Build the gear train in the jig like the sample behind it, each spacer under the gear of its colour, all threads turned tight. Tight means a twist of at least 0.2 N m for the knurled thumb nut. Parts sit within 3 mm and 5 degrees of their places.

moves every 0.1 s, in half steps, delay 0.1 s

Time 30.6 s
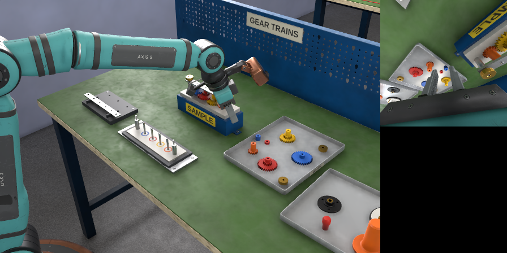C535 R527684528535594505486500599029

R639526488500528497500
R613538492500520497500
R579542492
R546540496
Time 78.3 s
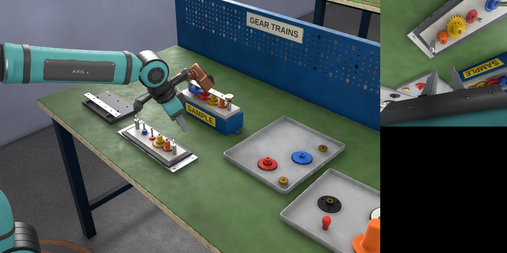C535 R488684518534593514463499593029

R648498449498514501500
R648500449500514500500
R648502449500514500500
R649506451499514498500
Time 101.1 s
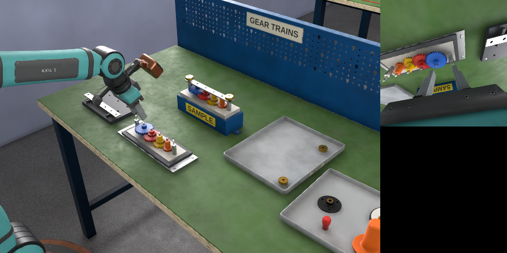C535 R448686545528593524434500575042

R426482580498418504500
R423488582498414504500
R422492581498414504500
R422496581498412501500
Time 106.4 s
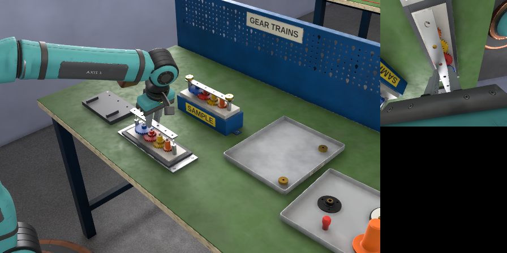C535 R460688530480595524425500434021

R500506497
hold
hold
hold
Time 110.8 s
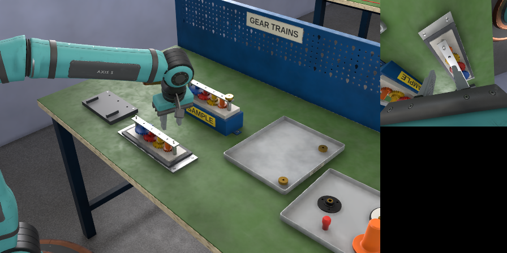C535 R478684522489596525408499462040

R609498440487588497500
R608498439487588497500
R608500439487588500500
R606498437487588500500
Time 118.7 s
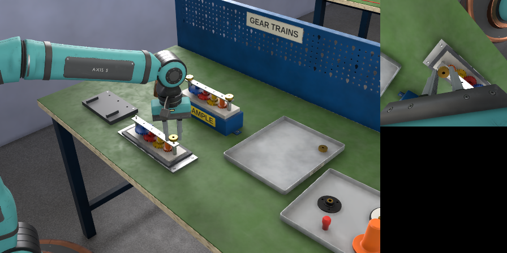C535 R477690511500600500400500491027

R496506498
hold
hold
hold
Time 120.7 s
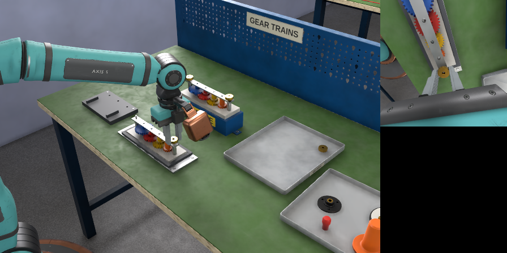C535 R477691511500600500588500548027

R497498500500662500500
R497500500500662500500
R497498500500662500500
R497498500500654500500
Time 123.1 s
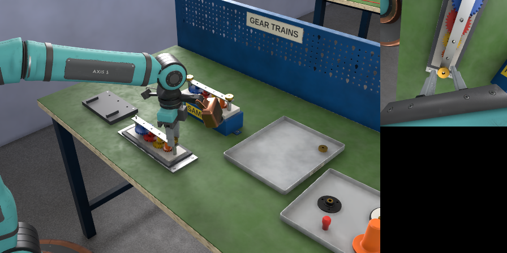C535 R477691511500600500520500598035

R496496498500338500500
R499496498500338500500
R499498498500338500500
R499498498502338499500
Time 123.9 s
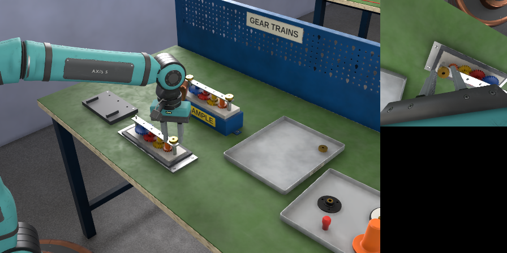C535 R477691511500600500401500510035

R499496498500338500500
R499496498500338500500
R497496500500338500500
R497498500500338500500
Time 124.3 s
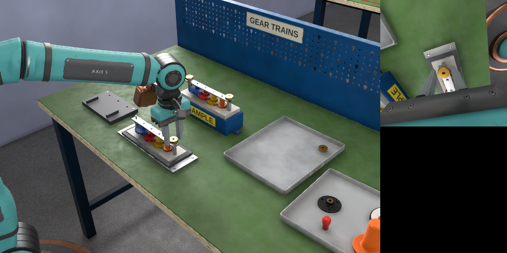C535 R477691511500600500426501433035

R497498500498338501500
R497498500498354501500
R499498498498432501500
R497498500500522500465
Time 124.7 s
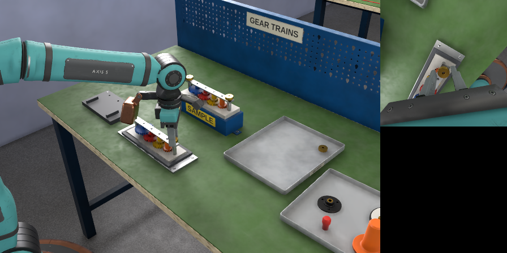C535 R477691511500600500497500400035

R497496500500600500500
R497496500500640500500
R497498500500656500500
R497498500500660500500
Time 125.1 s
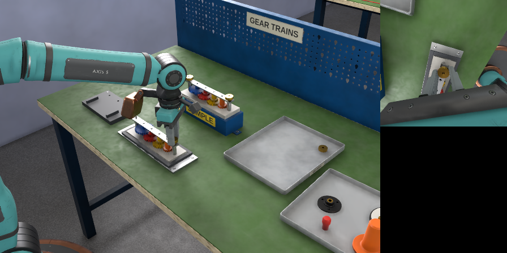C535 R477691511500600500457500410027

R497498497500662500500
R499498498500662500500
R499498498500662500500
R497496500500662500500
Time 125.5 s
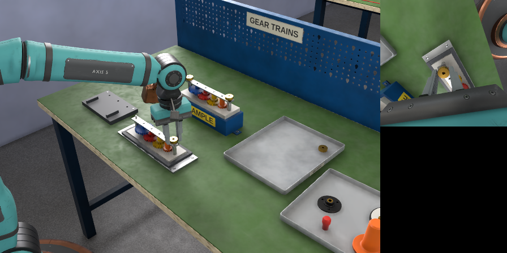C535 R477691511500600500404500471027

R497498500500662500500
R497498500500662500500
R497498500500662500500
R497498500500662500500
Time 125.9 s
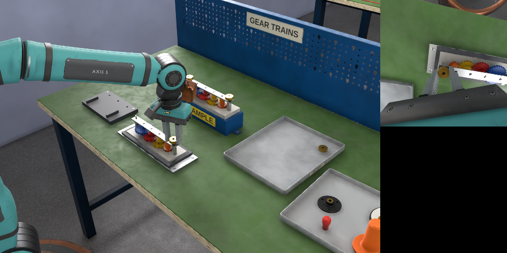C535 R477691511500600500414500552027

R497498500500662500500
R497496500500662500500
R499498498500662500500
R499498498500662500500
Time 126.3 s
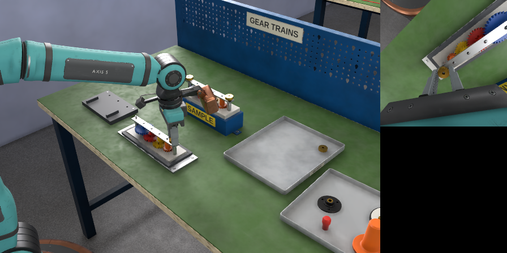C535 R477691511500600500481500598027

R499496498500664500500
R499496498500664500500
R497496500500662500500
R497496500500662500500
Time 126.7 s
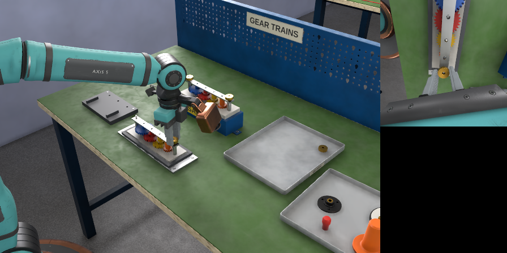C535 R477691511500600500561500580027

R497498500500662500500
R497498500500662500500
R497498500500662500500
R497496500500662500500
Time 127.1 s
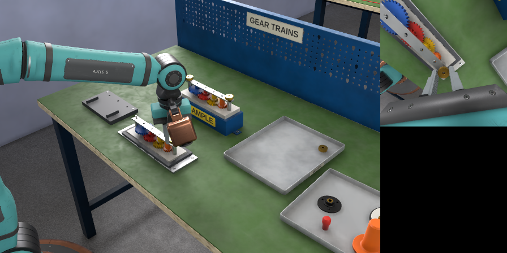C535 R477691511500600500600500508027

R497496500500662500500
R497496500500654500500
R499496498500616500500
R499496498500570500500
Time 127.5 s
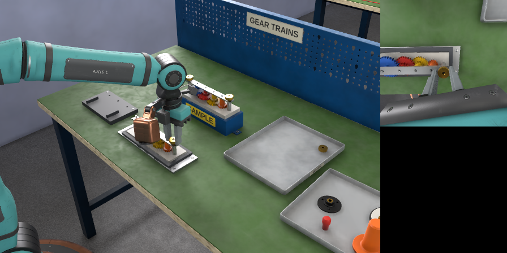C535 R477691511500600500574500433027

hold
hold
hold
hold
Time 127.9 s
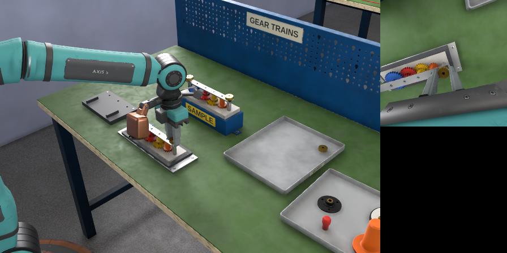C535 R477691511500600500558500419027

R496496498500454500510
R496496498500408500508
R497498500500366500500
R497498500500348500500
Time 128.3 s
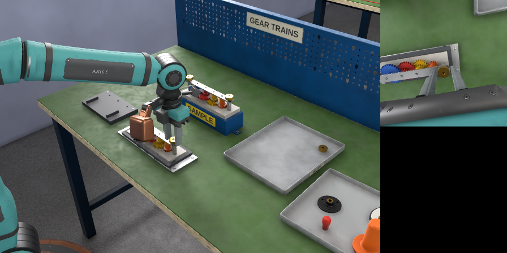C535 R477691511500600500576500435035

R497498500500340500500
R497498500502338499500
R497498500502338499500
R499498498502338499500
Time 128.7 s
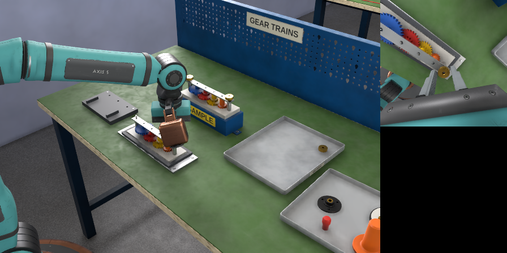C535 R477691511499600500599501511035

R499498498500338497500
R499498498500338497500
R497496500500338497500
R497496500500338500500
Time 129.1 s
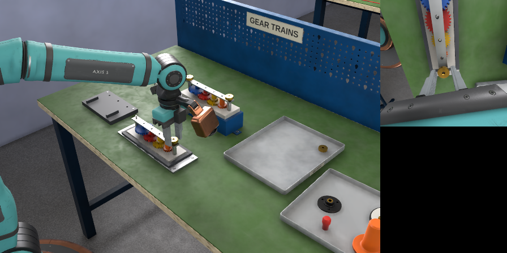C535 R477691511500600500559500581035

R497496500500338500500
R499498498500338500500
R497498497500338500500
R497498497502338499500
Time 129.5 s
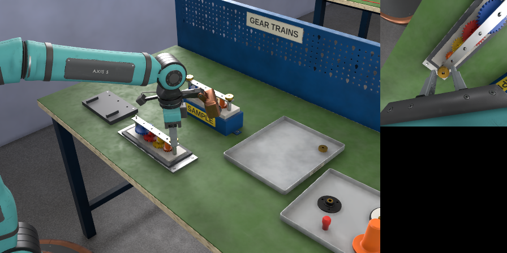C535 R477691511500600500479500598035

R496498498500338500500
R497498500500338500500
R497498500500338500500
R499496498501338502500
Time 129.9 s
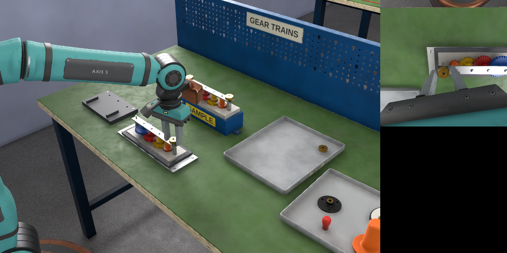C535 R477691511500600500413501550035

R499496498501338502500
R499496498501338502500
R497498500500338500500
R497498500500338500500
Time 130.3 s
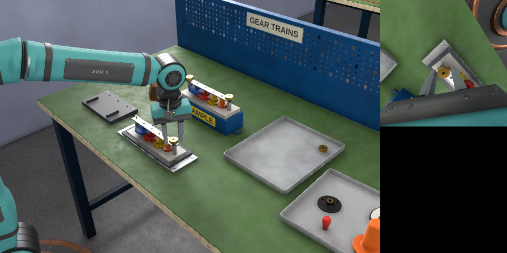C535 R477691511500600500405500469035

R497498500500338500500
R497498500500338500500
R499498498500338500500
R499498498500354500500
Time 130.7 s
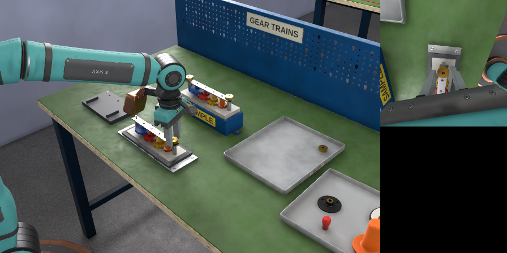C535 R477691511500600500460500409035

R499498498500430500500
R497498500500522500465
R497496500500600500500
R497496500500642500500
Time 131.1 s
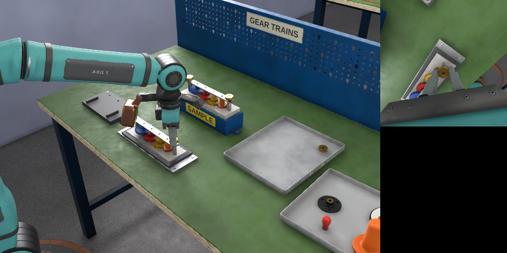C535 R477691511500600501493501400027

R497496500500656500500
R497496500500660500500
R497496500500662500500
R497496500500662500500
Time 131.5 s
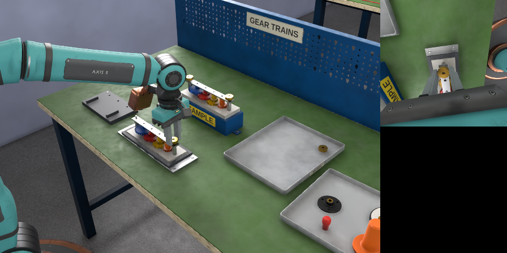C535 R477691511500600500424500435026

R497496500500662500500
R497496500500662500500
R497496500500662500500
R497498500500662500500
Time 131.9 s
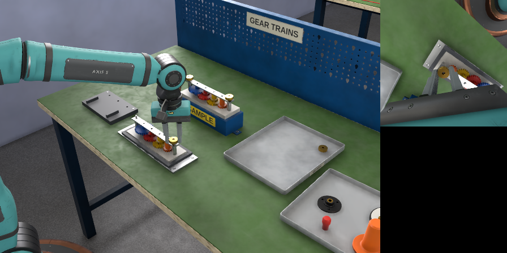C535 R477692511500600500401500512026

R497498500500662500500
R497498500500662500500
R497496500500662500500
R497496500500662500500
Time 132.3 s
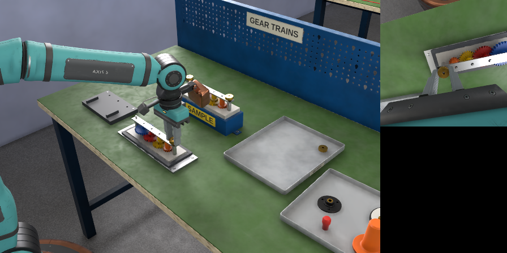C535 R477692511500600500443500582026

R497496500500662500500
R497496500500662500500
R497496500500662500500
R497496500500662500500
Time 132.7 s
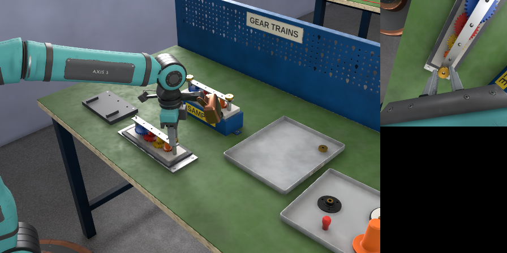C535 R477692511500600500522500597026

R499496498500662500500
R499496498500664500500
R499496498500664500500
R497496500500662500500
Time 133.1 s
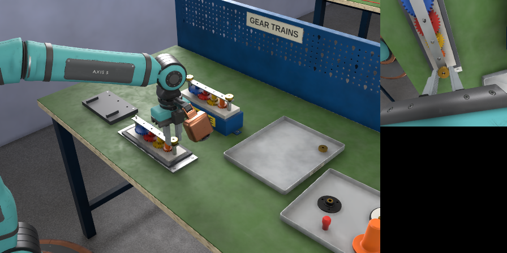C535 R477692511500600500588500548026

R497496500500662500500
R497496500500662500500
R497496500500662500500
R497496500500654500500
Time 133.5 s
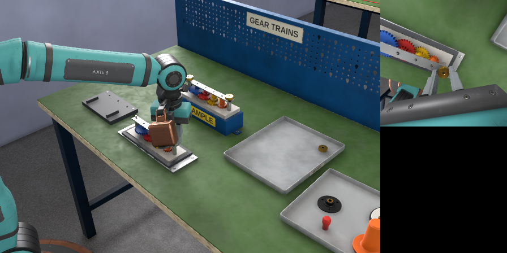C535 R477692511500600500594500467026

R497496500500616500500
R499496498500570500500
hold
hold
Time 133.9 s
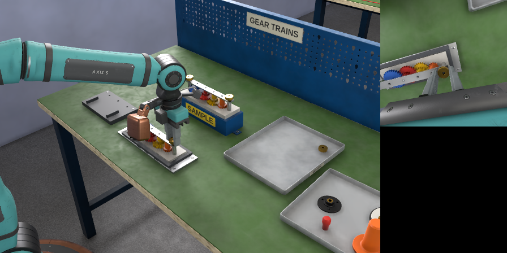C535 R477692511500600500560500420026

hold
hold
R497496500500454500510
R497496500500408500509
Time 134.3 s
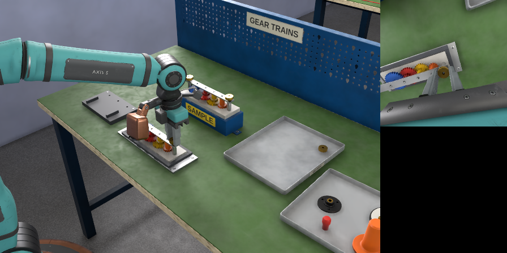C535 R477692511500600500558500419026

R497496500500366500500
R497498500500348500500
R497498500499340498500
R497498500499338498500
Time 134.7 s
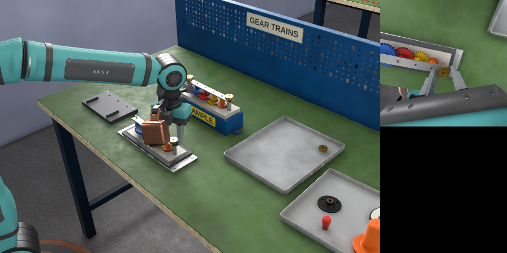C535 R477691511499600500595501469035

R496498498500338497500
R496498498500338500500
R497498497500338500500
R499498498500338500500
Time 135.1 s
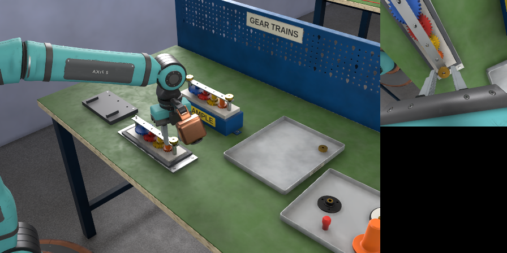C535 R477692511500600500586500550035

R499498498502338499500
R497498500502338499500
R497496500502338499500
R497496500500338500500
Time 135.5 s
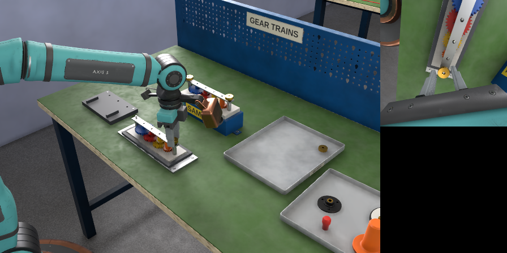C535 R477692511500600500521500598035

R499496498500338500500
R499498498500338500500
R499498498500338500500
R497498500500338500500
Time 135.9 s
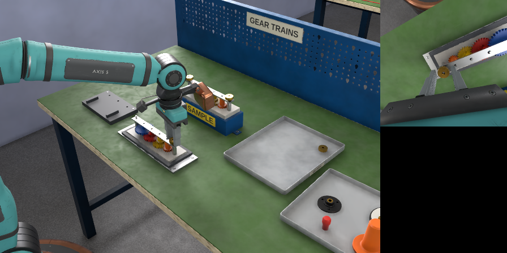C535 R477692511500600500441500581035

R497498500501338502500
R497498500501338502500
R499498498501338502500
R499496498500338500500
